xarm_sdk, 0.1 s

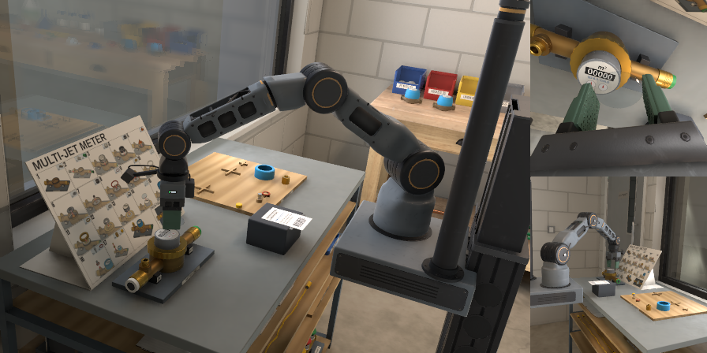R 537 316 126, 0 0 -100, 52 -85 0, 56. Base. Camera -25 1240 694, 32 -87 -38, -92 -39 10
arm.set_servo_cartesian([536.6, 315.7, 126.1, 179.9, 0.1, 31.5])
arm.set_gripper_position(506)
base.move(0.0, 0.0, 0.0)

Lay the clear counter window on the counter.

arm.set_servo_cartesian([532.3, 339.7, 119.0, 179.8, 0.1, 35.1])
arm.set_gripper_position(471)
